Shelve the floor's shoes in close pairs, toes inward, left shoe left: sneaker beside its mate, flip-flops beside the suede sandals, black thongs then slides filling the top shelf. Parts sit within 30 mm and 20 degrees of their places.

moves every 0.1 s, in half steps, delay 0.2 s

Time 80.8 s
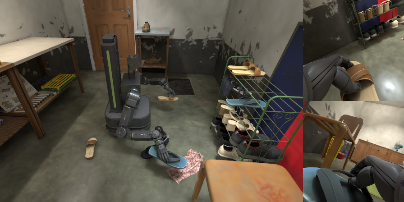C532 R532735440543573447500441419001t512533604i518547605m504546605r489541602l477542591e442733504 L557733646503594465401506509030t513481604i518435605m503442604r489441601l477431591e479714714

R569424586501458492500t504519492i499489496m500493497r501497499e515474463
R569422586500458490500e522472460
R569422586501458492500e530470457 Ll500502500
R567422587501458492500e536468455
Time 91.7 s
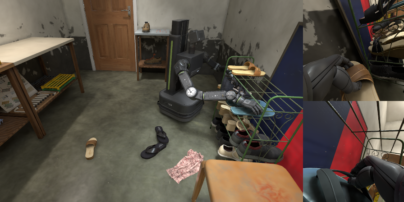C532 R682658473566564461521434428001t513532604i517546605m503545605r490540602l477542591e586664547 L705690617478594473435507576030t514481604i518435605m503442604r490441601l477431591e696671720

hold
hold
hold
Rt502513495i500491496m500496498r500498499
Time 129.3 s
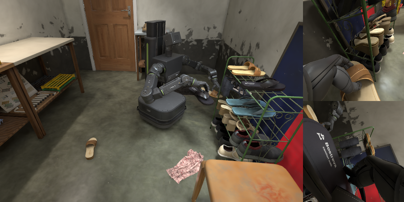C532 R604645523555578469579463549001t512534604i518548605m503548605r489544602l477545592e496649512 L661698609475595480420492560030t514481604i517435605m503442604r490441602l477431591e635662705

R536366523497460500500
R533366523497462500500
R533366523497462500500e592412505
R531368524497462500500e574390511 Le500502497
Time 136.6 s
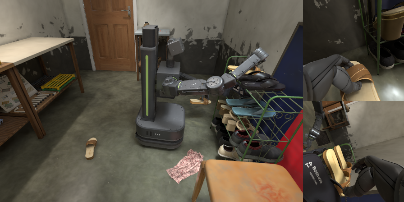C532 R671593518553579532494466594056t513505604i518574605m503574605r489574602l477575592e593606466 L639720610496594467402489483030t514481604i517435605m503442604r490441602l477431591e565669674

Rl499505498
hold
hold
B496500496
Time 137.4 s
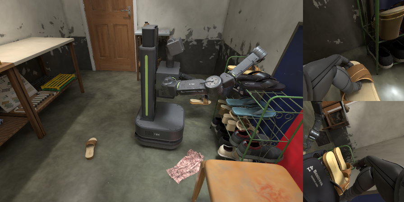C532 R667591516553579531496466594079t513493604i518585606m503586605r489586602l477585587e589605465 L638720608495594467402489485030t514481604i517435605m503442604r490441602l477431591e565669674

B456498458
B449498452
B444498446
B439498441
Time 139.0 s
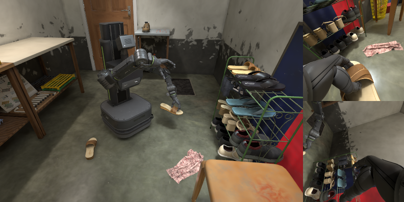C532 R519591478561579492555466576079t513493604i518585606m503586605r489586602l477585587e427606486 L553720568476594477413490549030t514481604i517435605m503442604r490441602l477431591e537669665

B469499470
B477499478
B486499486
B494499494
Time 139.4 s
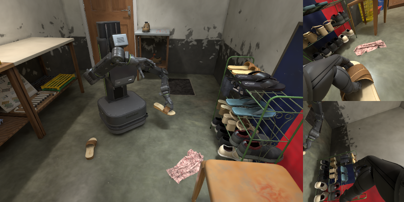C532 R492591482560579485563466569079t513493604i518585606m503586605r489586602l477585587e401606501 L537720568473594480420490558030t514481604i517435605m503442604r490441602l477431591e531669666

hold
hold
hold
hold
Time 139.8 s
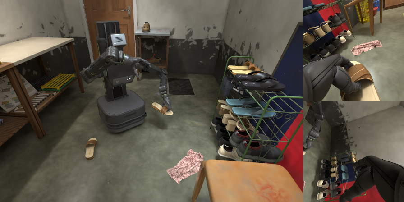C532 R487591483559579483565466568079t513493604i518585606m503586605r489586602l477585587e396606505 L533720568473594481421489561030t514481604i517435605m503442604r490441602l477431591e530669666

hold
hold
R487522510500496503500
R475548520499492506500
R461578528499488508500
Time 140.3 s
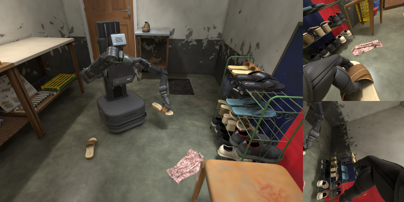C532 R486591484559579483565466568079t513493604i518585606m503586605r489586602l477585587e396605505 L533720568473594481421489561030t514481604i517435605m503442604r490441602l477431591e530669666

R451596535497484510500
R445610540497482512500e431562485
R443614544497480512500e430560491
R442616543497480512500e434560496
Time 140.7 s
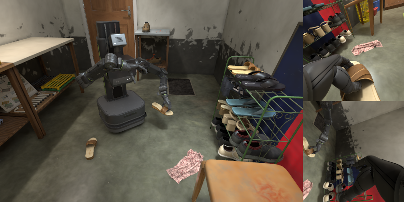C532 R480605488556582486562470573079t513493604i518585606m503586605r489586602l477585587e388613502 L533720568473594481421489561030t514481604i517435605m503442604r490441602l477431591e530669666

R442616543498478514500e437554501
R439616542498478514500
R439616542498480514500
R438616541498480514500
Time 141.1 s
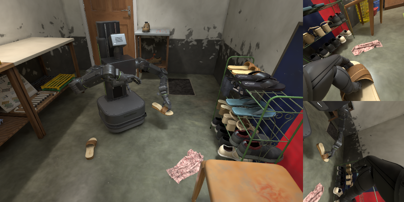C532 R470625496551585490555476580079t513493604i518585606m503586605r489586602l477585587e376624501 L533720568473594481421489561030t514481604i517435605m503442604r490441602l477431591e530669666

R437616539498480514500
R434614536498480514500e445538517
R431614535498480514500e445534520
R430612534498480514500e446528522
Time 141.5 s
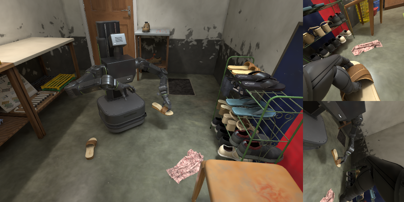C532 R459646503545589495547481586079t513493604i518585606m503586605r489586602l477585587e365633502 L533720568473594481421489561030t514481604i517435605m503442604r490441602l477431591e530669666

R429612532497480512500
R428610531497480512500
R426610529497480512500
R424608529498480514500
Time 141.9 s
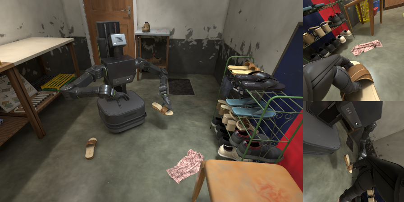C532 R447666508539592498537486592079t513493604i518585606m503586605r489586602l477585587e355638506 L533720568473594481421490561030t514481604i517435605m503442604r490441602l477431591e530669666

R421606526497480515500
R420606524497480515500
R418604521497480512500
R415602521497480512500e466506524
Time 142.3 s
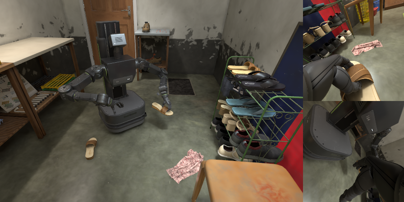C532 R433685513532595500527491596079t513493604i518585606m503586605r489586602l477585587e347643511 L533720568473594481421490561030t514481604i517435605m503442604r490441602l477431591e530669666

R412600517497480512500e467502523
R410598514495480514500
R407598511495480514500
R406596509497482512500
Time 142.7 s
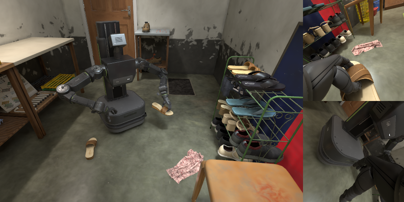C532 R418704516525597502516494599079t513493604i518585606m503586605r489586602l477585587e340644516 L533720568473594481421490561030t514481604i517435605m503442604r490441602l477431591e530669666

R405594508497482512500
R402592508497482512500
R401590506495480514500
R400590504495480514500
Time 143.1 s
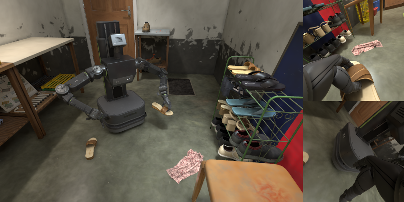C532 R401721518517598503505497600079t513493604i518585606m503586605r489586602l477585587e336646519 L533720568473594481421490561030t514481604i517435605m503442604r490441602l477431591e530669666

R401590503495482514500
R402592505497482512500
R401592506497482512500
R405594505497482512500
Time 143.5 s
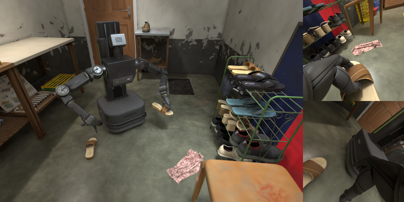C532 R384737518510600502494499600079t513493604i518585606m503586605r489586602l477585587e334648522 L533720568473594481421490561030t514481604i517435605m503442604r490441602l477431591e530669666

R411596506496482511500
R430600504496486511500e528544496
R447602503496490508500
R471590502
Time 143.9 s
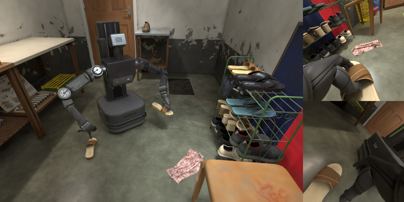C532 R367754519503600501483499599079t513493604i518585606m503586605r489586602l477585587e335653523 L533720568473594481421490561030t514481604i517435605m503442604r490441602l477431591e530669666

R487572500
R497542500
R500518500
R501504502
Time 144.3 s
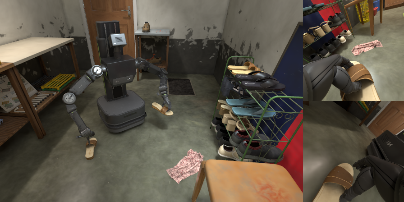C532 R362770519500600501480499598079t513493604i518585606m503586605r489586602l477585587e341662522 L533720568473594481421489561030t514481604i517435605m503442604r490441602l477431591e530669666

hold
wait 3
R500498497 Ll500503501
hold
Ll500502500
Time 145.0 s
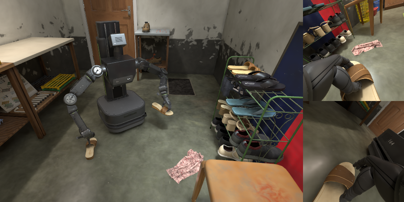C532 R362771519500600500480500598079t513493604i518585606m503586605r489586602l477585587e342664523 L533720568473594481421490561030t514481604i517435605m503442604r490441602l477431591e530669666

Ll500501500
hold
Lt499493499
R498502501
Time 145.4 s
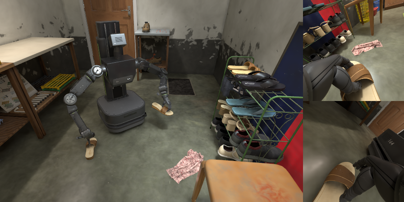C532 R362771519500600500480500598079t513493604i518585606m503586605r489586602l477585587e342664523 L533720568473594481421490561030t514481604i517435605m503442604r490441602l477431591e530669666

R493512508500498500500
R487526515503498500500
R488536514
R493542508 Ll501502500
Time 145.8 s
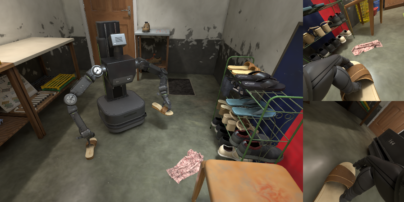C532 R361772520500600500479500598079t513493604i518585606m503586605r489586602l477585587e343665523 L533720568473594481421490561030t513481604i517435605m503442604r490441602l477431591e530669666

R498544504
R500540503
R501528502
hold
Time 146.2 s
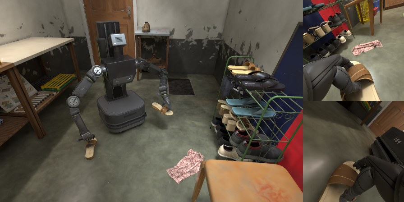C532 R360779521500600502479498598079t513493604i518585606m503586605r489586602l477585587e346670524 L533720568473594481421490561030t513481604i517435605m503442604r490441602l477431591e530669666

hold
Rt500503500m500497500r500498500l500498501
Rt500509500i500495499m500491500r500493500l500494503
Rt500513500i500491499m500488500r500489500l500491504
Rt500513500i500491499m500488500r500489500l500491503
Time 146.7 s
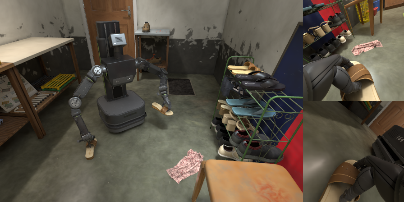C532 R360782521500600501479499598079t513493604i518585606m503585605r489586602l477585588e348673525 L533720568473594481421490561030t513481604i517435605m503442604r490441602l477431591e530669666

Rt500512500i500490500m500488500r500489500l500489502
Rt500513500i500487500m500488500r500489500l500488500
Rt500511500i500488500m500489500r500495500l500489500
Rt500499500i500501500m500495500r500503500l500496500 Ll500502500
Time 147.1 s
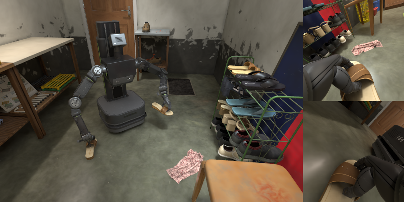C532 R360782521500600501479499598051t513508604i518573605m503570605r489573602l477572592e348673525 L533720568473594481421489561030t513481604i517435605m503442604r490441602l477431591e530669666

Rt500501500i500499500m500501500r500499499l500498500
Rt501508499i499495499m500501499r500499499
Rt501515498i499491499m501498499
Rt501515498m501496499r500498500
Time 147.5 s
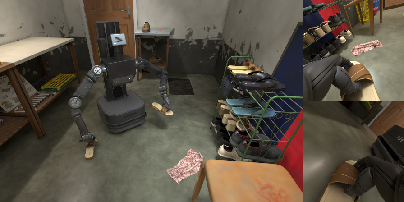C532 R360782521500600502479498598042t513511605i518569605m503564606r489570602l477563592e349673525 L533720568473594481421490561030t513481604i517435605m503442604r490441602l477431591e530669666

Ri500490499m500495499r500497500l500498500
Ri500489499m500495499r500496500l501497500
Rt500510498l501498500
Rr500496500
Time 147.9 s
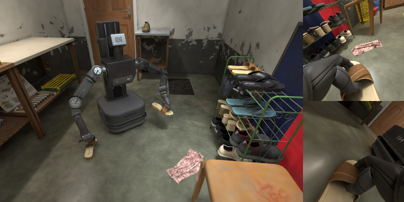C532 R360782521500600502479498598034t513518604i517567605m503562605r489569602l476562592e349674525 L533720568473594481421490561030t513481604i517435605m503442604r490441602l477431591e530669666

hold
hold
R500474500t499508499r501496500 L509500518500494497500
R500448500 L518504537499488496500
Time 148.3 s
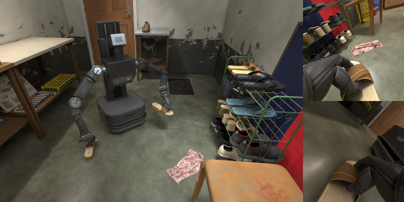C532 R360782521500600502479498598031t514519603i518566605m504560605r489567602l477561592e349674525 L533720568473594481421490561030t513481604i517435605m503442604r490441602l477431591e530669666

R500422497 L530508558498478491500
R507408492497504500500e452428487 L538510572498474491500
R526406478493512501500 L540512578499472488500
R546412462488524501500 L538510575499474488500
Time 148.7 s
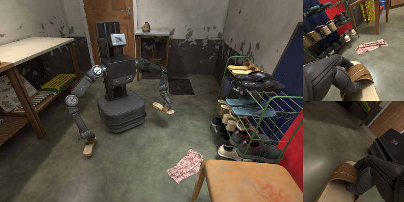C532 R360773521500600501479499598031t513519603i517565605m504560604r490565602l477561592e344668524 L537721574478595478416493554030t513481604i517435605m503442604r490441602l477431591e530666671

R567426443486534501500 L532510564498476491500
R579436432483540501500 L526506550499482493500
R586440428483542501500 L517504532499488496500
R586438428484544499500r500497499 L509500515500494497500
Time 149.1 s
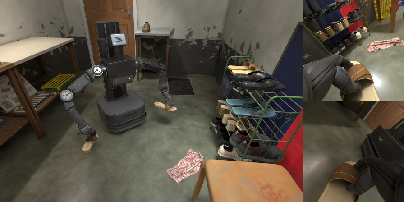C532 R369759514499600495494505600030t513519603i517564605m504560604r490565602l477561592e338657522 L543723586487596474409499540030t513481604i517435605m503442604r490441602l477431591e526661680

R587432433486544498500
R585426434486544498500
R585420437488544497500
R582416439489544496500e512474480
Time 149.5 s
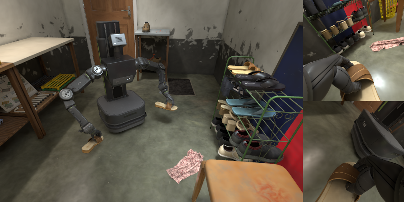C532 R384748501496599486520514597030t513519603i517564605m504559604r490564602l477561592e340654519 L545723589490596473407500537030t513481604i517435605m503442604r490441602l477431591e524660682

R580410443492546493500
R580404446492546493500 L498498501
R576400451494546492500
R576394454495546491500
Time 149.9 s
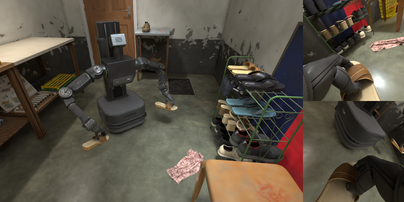C532 R398733490494598482546519587030t513520603i517564605m504559604r490564602l477561592e342650516 L545723589490596473407500537030t513481604i517435605m503442604r490441602l477431591e524660682

R572390459499544488500
R571386465500544487500
R567382469502542486500
R563378474503542485500
